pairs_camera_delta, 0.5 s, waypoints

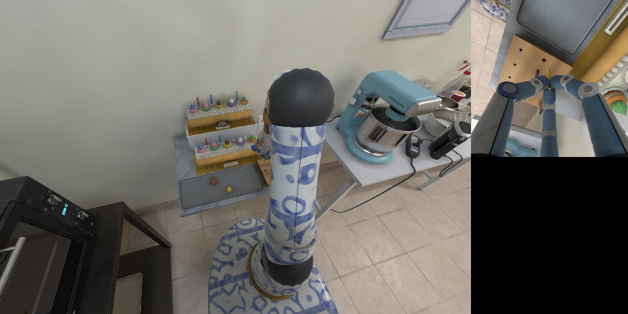R 133 -8 773, 0 63 77, -25 -75 61, 4, tips 0 -10 146, 9 5 146, -9 5 146. Base. Head -14 51. Camera 724, 0 -63 -78

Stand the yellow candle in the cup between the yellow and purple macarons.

position x=-80 y=-92 z=-3 rotation rx=-0.1 ry=+0.0 rz=+0.2 grip=-4 thumb thumb_x=+0 thumb_y=+5 thumb_z=-2 index index_x=-6 index_y=-4 index_z=-4 middle middle_x=+6 middle_y=-4 middle_z=-4 | head pan=+0.2 tilt=-0.1
